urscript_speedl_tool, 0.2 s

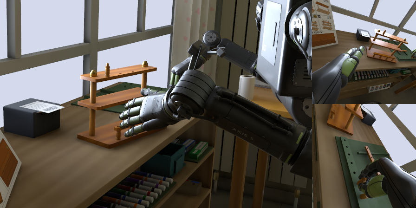R 116 425 1747, -5 100 -3, -91 -6 -40, 4, tips 15 38 124, 24 60 126, 6 55 125, -10 41 62, -21 40 55. L 51 311 1044, 35 58 74, 92 -7 -38, 30, tips 56 -104 74, 27 -144 96, 4 -153 102, -18 -145 97, -40 -123 85. Base. Camera 469, 2 26 97, 100 -6 0

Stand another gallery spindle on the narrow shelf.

speedl(in_tool([0.013, 0.026, -0.082, 0.00, 0.00, 0.00]), a=5) # right
rq_move(255) # right
set_thumb([0.000, 0.000, 0.000]) # right
set_index([0.000, 0.000, 0.000]) # right
set_middle([0.000, 0.000, 0.000]) # right
set_ring([0.000, 0.000, -0.007]) # right
set_little([0.000, 0.000, 0.000]) # right
speedl(in_tool([0.000, 0.000, 0.000, 0.00, 0.00, 0.00]), a=5) # left
rq_move(176) # left
set_thumb([0.000, 0.000, 0.000]) # left
set_index([0.000, 0.000, 0.000]) # left
set_middle([0.000, 0.000, 0.000]) # left
set_ring([0.000, 0.000, 0.000]) # left
set_little([0.000, 0.000, 0.000]) # left
set_base([0.000, 0.000, 0.00])
